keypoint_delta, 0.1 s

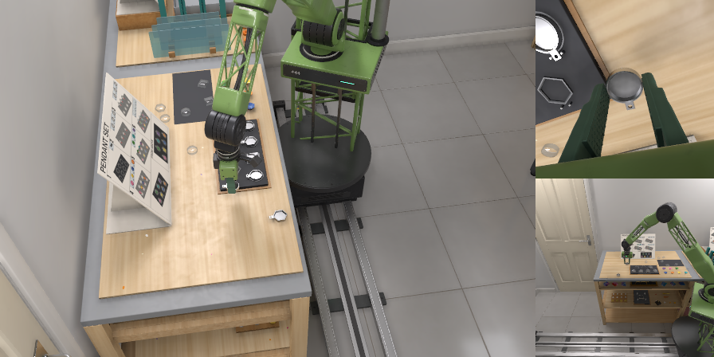R -142 1289 1105, 0 100 -1, 0 -1 -100, 38. Base. Camera 1359, -2 75 66, 100 3 0

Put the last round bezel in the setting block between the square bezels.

R492500558497499499502501508 B500500500
